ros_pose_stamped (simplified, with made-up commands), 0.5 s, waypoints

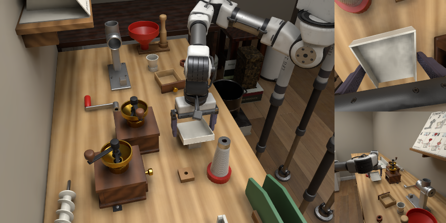R 662 -8 58, 0 0 -100, 96 -26 0, 110. Camera 1043 549 714, -35 -67 -66, -89 46 0
pose: {position: {x: 0.6617, y: -0.0077, z: 0.0584}, orientation: {x: -0.795, y: -0.607, z: 0.000, w: 0.002}}
gripper: {position: 0.1100}

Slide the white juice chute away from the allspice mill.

pose: {position: {x: 0.6618, y: -0.0077, z: 0.0586}, orientation: {x: -0.795, y: -0.607, z: -0.001, w: 0.003}}
gripper: {position: 0.1024}
